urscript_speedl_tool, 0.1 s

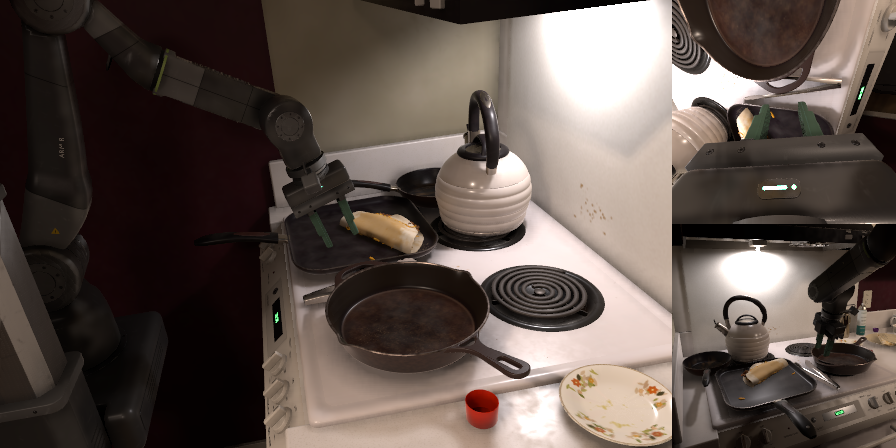R -38 431 859, 29 95 6, -93 30 -22, 40. Camera 557, -5 43 90, 99 10 0

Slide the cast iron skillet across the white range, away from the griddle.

speedl(in_tool([0.179, 0.122, -0.050, 0.16, 0.06, 0.26]), a=5)
rq_move(157)
